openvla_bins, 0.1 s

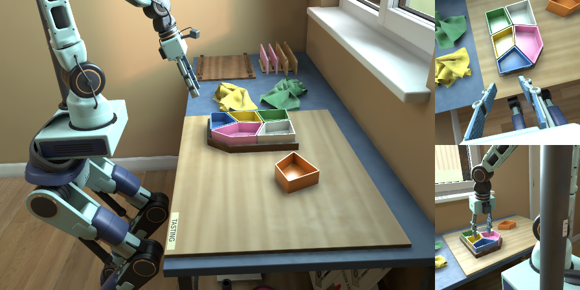R -80 -193 1299, 37 81 45, 1 48 -88, 60. Base. Camera 642, -5 -87 -49

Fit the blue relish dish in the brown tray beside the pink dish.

done
